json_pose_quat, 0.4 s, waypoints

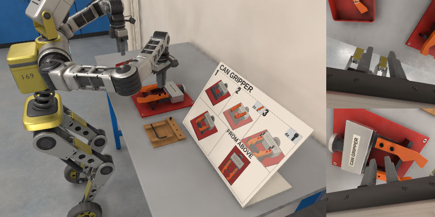R 467 -212 107, 1 0 -100, -84 -55 -1, 18. L 346 30 187, 0 0 -100, 16 -99 0, 34. Base. Camera 142 -1073 657, 29 75 -60, 93 -36 0
{"right": {"position": [0.467, -0.212, 0.107], "rotation": [0.002, -0.880, 0.475, -0.003], "gripper": 0.018}, "left": {"position": [0.346, 0.030, 0.187], "rotation": [0.001, -0.997, -0.081, -0.002], "gripper": 0.034}, "base": [0.000, 0.000, 0.000]}

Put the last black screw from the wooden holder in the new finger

{"right": {"position": [0.459, -0.288, 0.107], "rotation": [-0.001, -0.999, 0.043, -0.002]}}
